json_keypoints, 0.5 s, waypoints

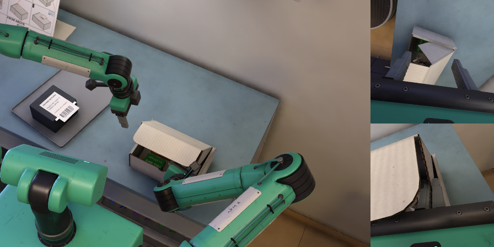R 544 -127 943, 87 -3 -50, -9 -99 -9, 2. L 548 115 1062, 12 -10 -99, 98 19 10, 75. Base. Camera -258 -373 2356, 54 20 -82, 45 -89 8
{"right": {"points": [440.0, -123.0, 1002.5, 544.9, -115.7, 943.5, 542.9, -137.7, 941.5]}, "left": {"points": [533.9, 126.9, 1180.8, 594.5, 124.2, 1066.8, 501.2, 105.9, 1057.6]}, "base": [0.0, 0.0, 0.000]}

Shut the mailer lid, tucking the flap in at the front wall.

{"right": {"points": [440.1, -124.6, 1001.8, 545.0, -117.7, 943.2, 543.3, -138.0, 941.2]}, "left": {"points": [552.8, -5.8, 1178.1, 601.4, -5.9, 1058.4, 506.0, -7.8, 1057.7]}, "base": [-0.1, -0.1, 0.000]}
